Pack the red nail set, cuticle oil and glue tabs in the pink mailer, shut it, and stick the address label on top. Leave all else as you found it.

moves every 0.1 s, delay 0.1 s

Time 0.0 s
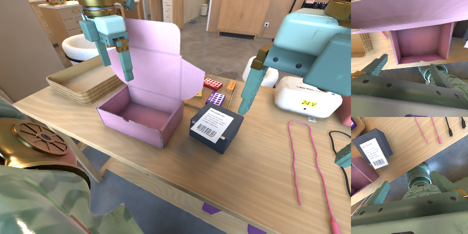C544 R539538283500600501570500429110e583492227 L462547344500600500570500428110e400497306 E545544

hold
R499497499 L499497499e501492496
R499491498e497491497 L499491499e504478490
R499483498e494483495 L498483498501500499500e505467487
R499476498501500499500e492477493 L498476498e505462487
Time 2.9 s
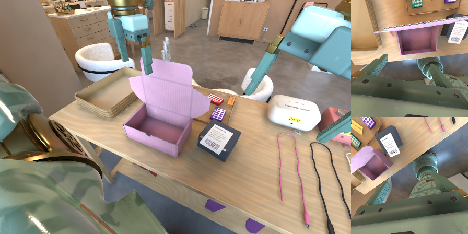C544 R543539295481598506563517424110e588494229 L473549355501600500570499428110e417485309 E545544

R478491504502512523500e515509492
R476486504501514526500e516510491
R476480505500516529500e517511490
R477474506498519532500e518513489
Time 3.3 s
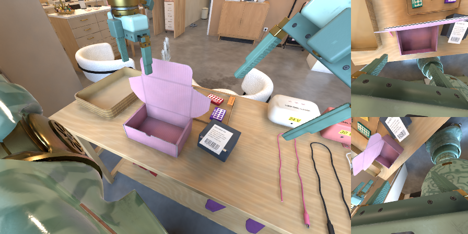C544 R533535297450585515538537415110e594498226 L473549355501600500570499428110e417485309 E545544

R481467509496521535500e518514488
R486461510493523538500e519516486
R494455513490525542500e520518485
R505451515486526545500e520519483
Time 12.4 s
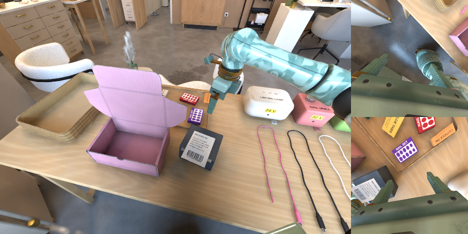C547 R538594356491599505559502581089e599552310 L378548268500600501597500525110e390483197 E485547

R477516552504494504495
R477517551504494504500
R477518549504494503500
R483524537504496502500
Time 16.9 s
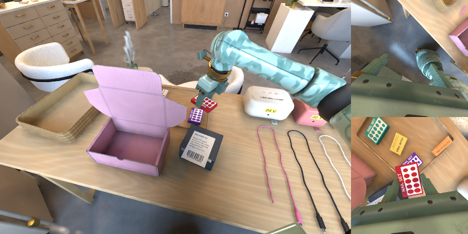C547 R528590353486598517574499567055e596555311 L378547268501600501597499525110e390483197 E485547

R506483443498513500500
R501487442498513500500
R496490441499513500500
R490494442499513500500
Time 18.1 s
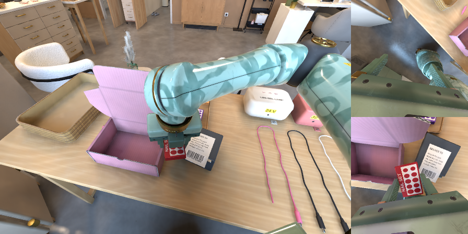C547 R497588309499598521600499510055e568536322 L378548268500600501597500525110e390484197 E485547

R443510518500512501500e446506497
R443510518500512501500e446507493
R443509517501512501500e446509489
R443509517501513501500
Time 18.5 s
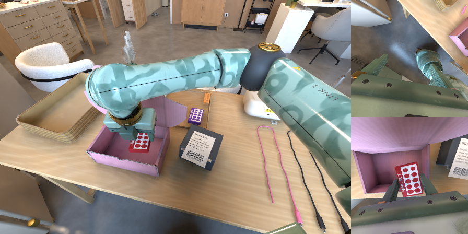C547 R473592316503598520600499491055e545538321 L378548268500600501597500525110e390483197 E485547

R445509517501512501500
R463506511501508501500
R485502504
hold
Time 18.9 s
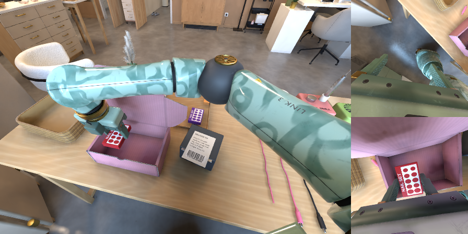C547 R454595322506598520597499476055e524541313 L379547268500600501597499525110e391483197 E485547

hold
R499518504
R498536507500499501500
R499544506
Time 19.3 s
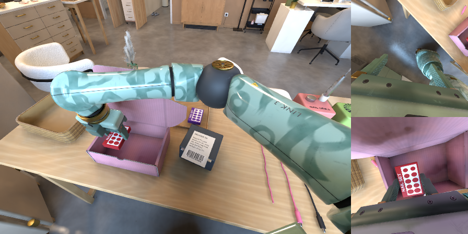C547 R453601323505598520597500477055e523543313 L378547268500600501597499525110e390483197 E485547

R500544503
R500534500
R500521499
R500509499
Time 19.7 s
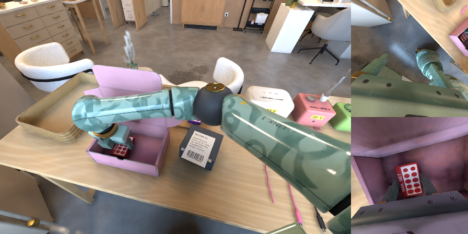C547 R453617325505598520597500477055e522555311 L378547268500600501597499525110e390483197 E485547

R500502499500500500513
hold
R500498499
hold
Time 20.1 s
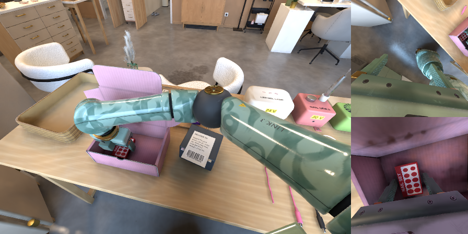C547 R453618324505598520597500477068e522556310 L378547268500600501597499525110e390483197 E485547

hold
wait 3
R500480500
R501461500
R503455500
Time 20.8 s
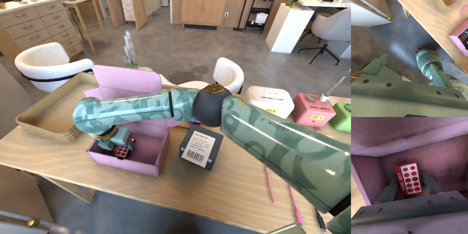C547 R453615324505598520597500477068e522554311 L378547268500600501597499525110e390483197 E485547

R508457499500499500504
R525466497501493500500e527482514
R543477495501487500504e548491520
R555489494501484501500e558498519
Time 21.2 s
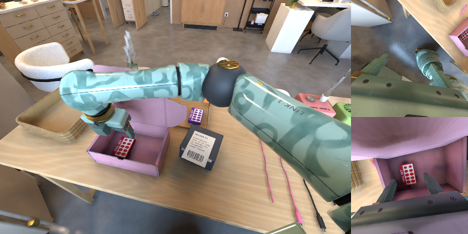C547 R458597324503598521598501482072e529544315 L378548268501600501597499525110e390484197 E485547

R559497493501483501504e564504515
R560500492501483500500e564507508
R561501492501483500504e566509502
R561500492501483501500e567510495
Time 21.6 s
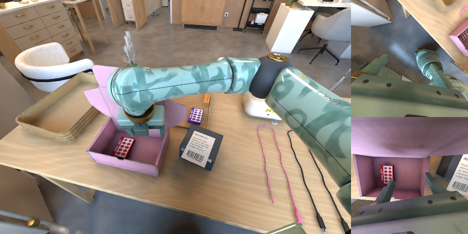C547 R482594321496597524600503507080e556544322 L378548268501600501597499525110e390484197 E485547

R561501492501483500504e569511489
R560501492502483500500
R559501495502482500506
R555501509502480501500
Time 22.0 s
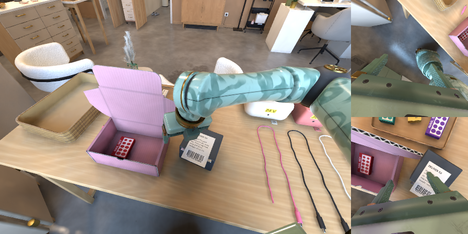C547 R508594318488596525595504532088e586549317 L378547268501600501597499525110e390484197 E485547

R548501526502479501504
R534501542502481500500
R521502554502482500500
R514504559502482501500
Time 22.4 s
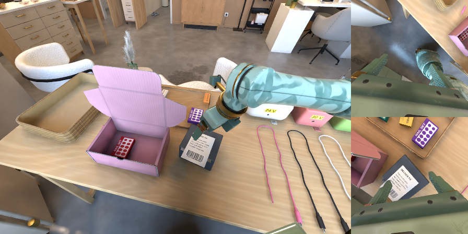C547 R528594328479595523581504559098e610552303 L378547268500600501597499525110e390484197 E485547

R512506559502483501500
R512507559502483501500
R512508559503483501500
R511509559503483501500
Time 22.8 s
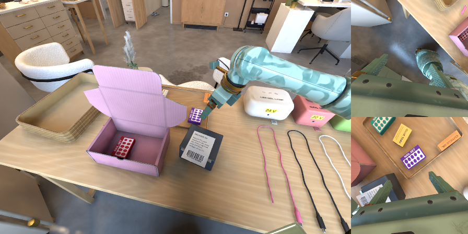C547 R534596353472594518562504578098e609555303 L378547268500600501597500525110e390483197 E485547

R511510558503483501500
R511509557503484501500
R510509554503485500500
R508516542502488500500
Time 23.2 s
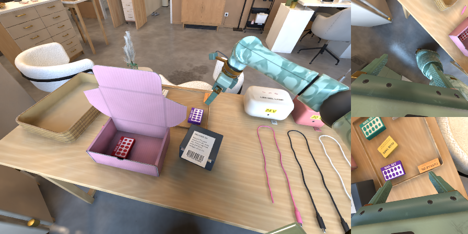C547 R540600379466593513540502592098e596558310 L378547268500600501597500525110e390483197 E485547

R505526529502491500500
R503521516
R500509506
R499501500501500499500
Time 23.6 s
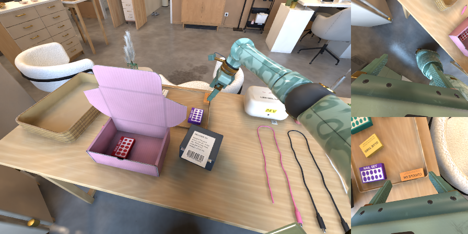C547 R542608392463593509527501596098e580558317 L378547268500600501597500525110e390483197 E485547

hold
R500500500
R495506502500499500500
R489513503500498500500
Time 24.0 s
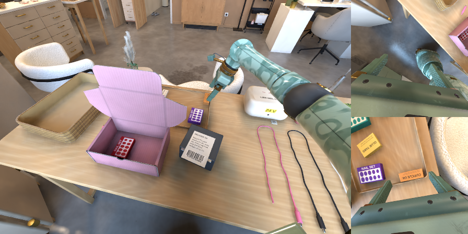C547 R542609393464593510527500596098e580558317 L378547268500600501597500525110e390483197 E485547

R491517503500498500500
R497515501
R500511500
R500507499500500500497
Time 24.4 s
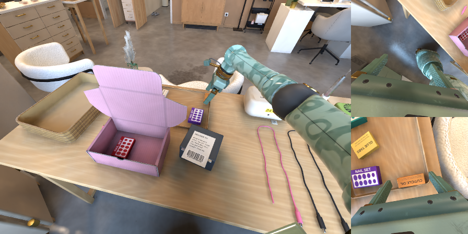C547 R539615394464593509524500597098e574560318 L378548268500600501597499525110e390483197 E485547

R500504499500500500496
R500503499
R500504500500500500497
hold
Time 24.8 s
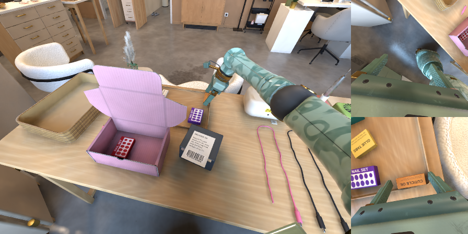C547 R539617394464593509524500597094e573561318 L378547268500600501597499525110e390484197 E485547

R500504499499500500497
hold
R500504499499500500497
hold
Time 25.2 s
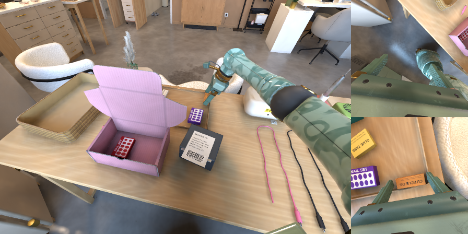C547 R539617394464593510524499597087e573561318 L378547268500600501597499525110e390484197 E485547

R500503499498500500497
hold
R500504498499500500497
hold
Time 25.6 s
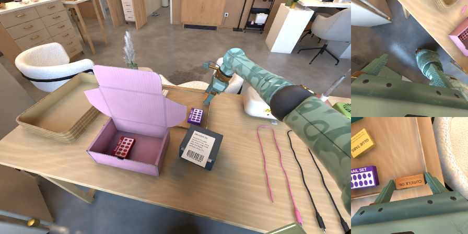C547 R539617394464593510524499597081e573561318 L378547268500600501597499525110e390484197 E485547

R500503498498500501497
hold
R500504498498500500497
R500503498
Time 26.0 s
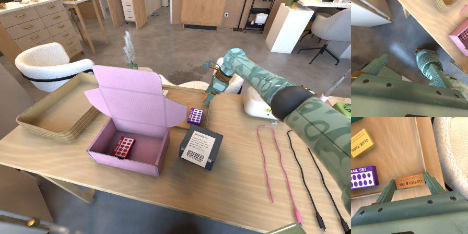C547 R539617394464593510524499597075e574561318 L378547268500600501597499525110e390484197 E485547

R499490495
R498473491
R494466481500503500500
R489472468500507500500
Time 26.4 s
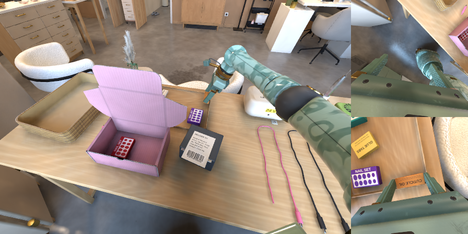C547 R539612392464593509525500597074e577560317 L378547268500600500597499525110e390483197 E485547

R485480458499509501500
R483483452499510501500
R482484449499510501500
R482484447499510501500
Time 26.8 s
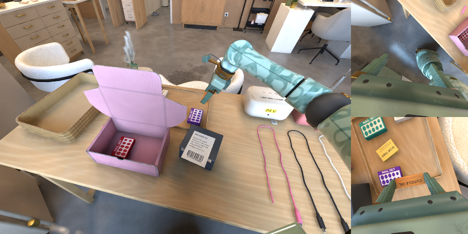C547 R533602376466593515537499593074e595561310 L378547268500600501597499525110e390483197 E485547

R482485447499510500500
R481485447499511500500
R481484448499511501500
R482484447499510501500
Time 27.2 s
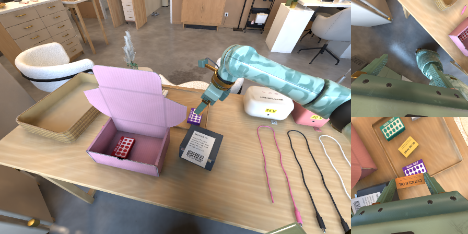C547 R525596354468593520551499586074e603558306 L378547268500600501597499525110e390483197 E485547

R482484447499510500500
R481485447499510500500
R480485448499511500500
R477485450499511500500
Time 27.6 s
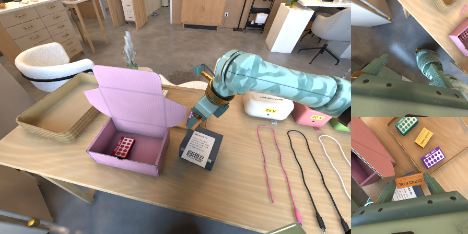C547 R517589331471592525564499577074e603554308 L378547268500600501597500525110e390483197 E485547

R470488456499512500500
R461493466499514500500
R452498479499514500500
R448504496500513500500
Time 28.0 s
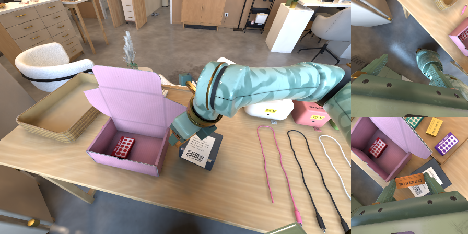C547 R504585313476593529578500563074e585545318 L378547268500600501597500525110e390483197 E485547

R447508508500512500500
R447510515500511501500e445505502
R447511518500510501500e449510498
R448511520500510501500e450510494
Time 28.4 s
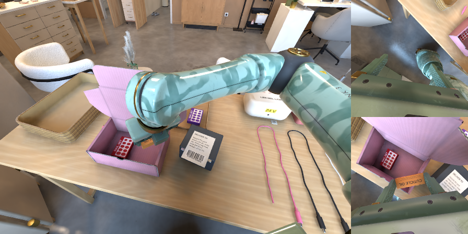C547 R481588314483593533588499547074e558542322 L378547268500600501597500525110e390483197 E485547

R448511520500511501500e450510490
R448512520500511501500
R458510515500508501500
R479504508
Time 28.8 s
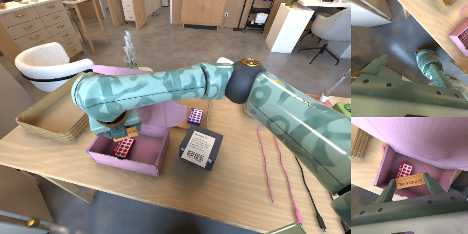C547 R458593323489593535595499532074e535546318 L378547268500600501597500525110e390483197 E485547

R495500503501501501500
hold
hold
R500516500
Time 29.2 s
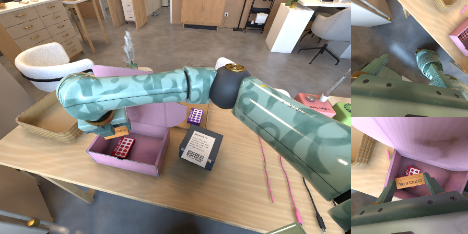C547 R453594325490593536596500529074e530546316 L378547268500600501597500525110e390483197 E485547

R499533500500499501500
R500539500
R501536499
R500526499
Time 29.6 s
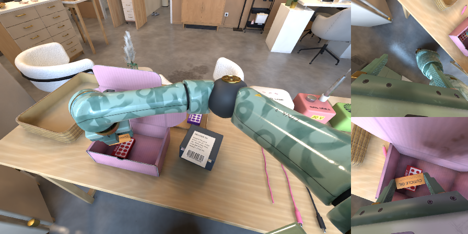C547 R453606325489593536596500529074e531554315 L378547268500600501597499525110e390483197 E485547

R500516499
hold
R501501500500500500513
R500500500
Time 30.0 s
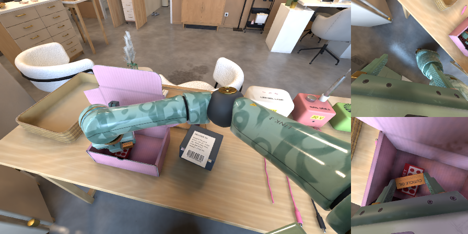C547 R453614325489593536596500530074e531559313 L378547268500600501597499525110e390483197 E485547

R500499499
hold
hold
hold
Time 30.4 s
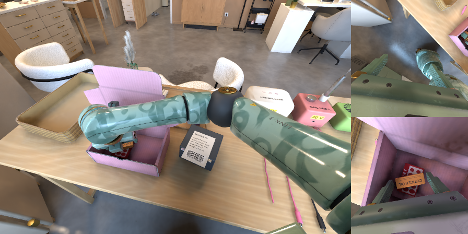C547 R453614325489593536596500530087e531559313 L378547268500600501597499525110e390483197 E485547

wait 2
R500480500
R501461500
R505455500
R512456499499501499497
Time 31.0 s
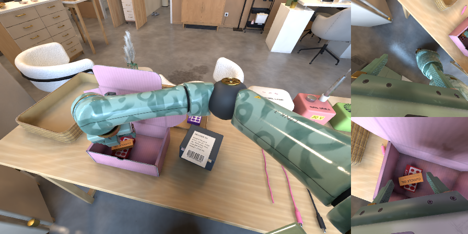C547 R453603325489593536596500530087e531554315 L378547268500600501597499525110e390483197 E485547

R526457498498502499500
R539458497496503499500
R547461496495503499500
R550463496495503498495e543471508
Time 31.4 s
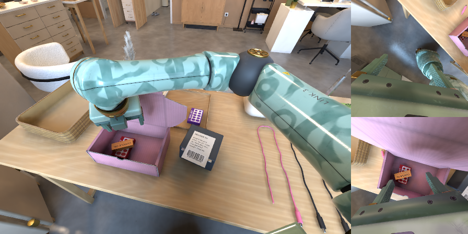C547 R466585324490594533596501527084e540541319 L378547268501600501597499525110e390483197 E485547

R550465496495503498500
R550465496494503498500
R551464496494503498500
R551465498495504498494e545474492
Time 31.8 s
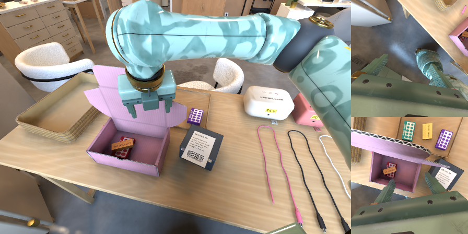C547 R487569322492596526597502523079e559528321 L378547268501600501597499525110e390483197 E485547

R547470511494504498500e544484491
R542477527494504498497e536494492
R530490543494504498500
R518504553494503498500
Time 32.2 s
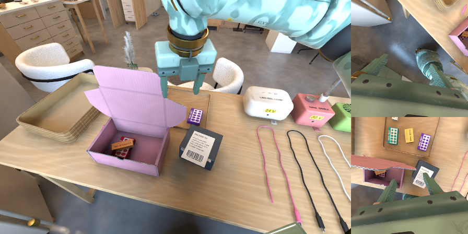C547 R506558329495598519598502518070e578521318 L378548268500600501597499525110e390484197 E485547

R507522551495503498500
R501536545496504499500
R496546538496504499500
R493551532496503499500e480538506
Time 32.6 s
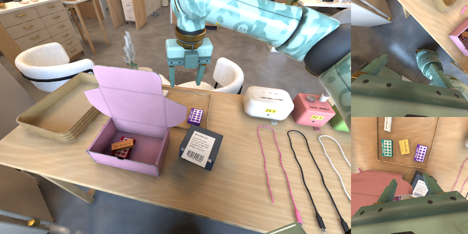C547 R509568350497599511599501513070e577529320 L378548268500600501597499525110e390484197 E485547

R491554529496503499500e477539504
R491555529496503499500
R491554528497503499500
R492553526497503499500
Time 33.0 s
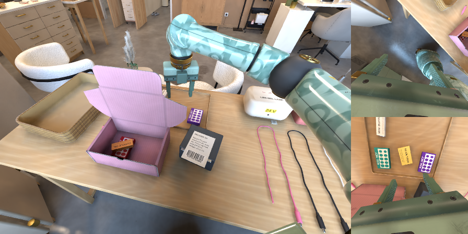C547 R505591363499600503600500508070e566544322 L378548268500600501597500525110e390484197 E485547

R494549519
R497542511500501500500
R499525504
R500510501
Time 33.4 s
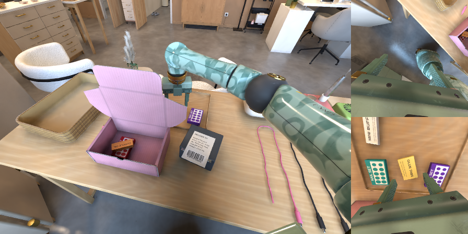C547 R503610370500600500600500506070e555555320 L378548268500600501597500525110e390483197 E485547

hold
R500500500500500500500
hold
hold
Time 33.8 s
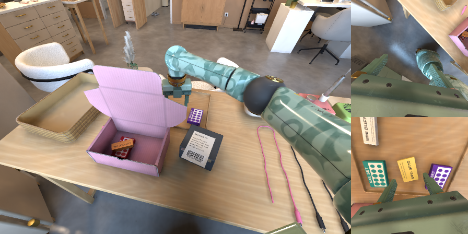C547 R502611370500600500600500506070e555556320 L378548268500600501597499525110e390484197 E485547

R501506504
R502512508
R501516506
R500516502500499500497
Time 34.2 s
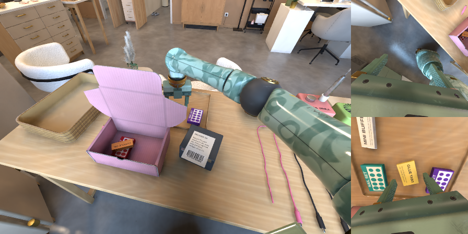C547 R503614373500600500600500506070e553557320 L378548268500600501597499525110e390484197 E485547

R501512500500499500496
R501506499501500500497
R500503499
R500501500500500500497
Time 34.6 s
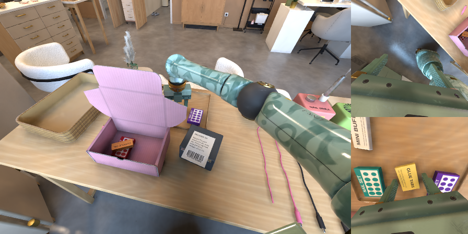C547 R503619373500600500600500506064e551559319 L378548268500600501597499525110e390484197 E485547

hold
R500499499500500500497
R500499499
R500499500500500500497
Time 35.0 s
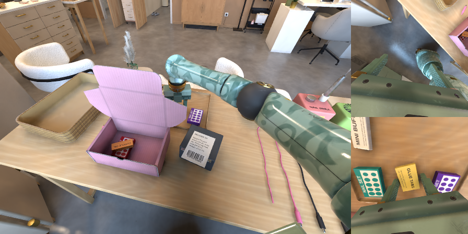C547 R503619373500600500600500506058e551559319 L378548268500600501597499525110e390484197 E485547

R500499500
R500500499500500500497
hold
R500499500500500500497
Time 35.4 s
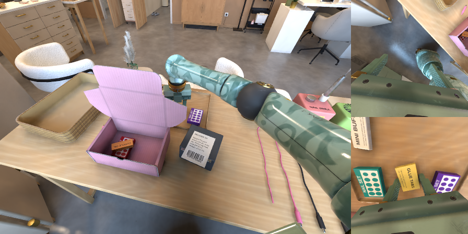C547 R503619373500600500600500506052e551559319 L378548268500600501597499525110e390484197 E485547

R500499500
R500499500500500500497
hold
R501497499
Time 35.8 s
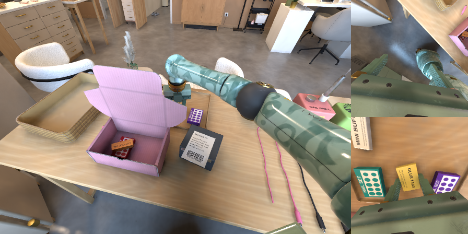C547 R503619373500600500600500506047e551559319 L378548268500600501597499525110e390484197 E485547

R501481498
R501464495
R503453488500502500500
R506449480500503500500
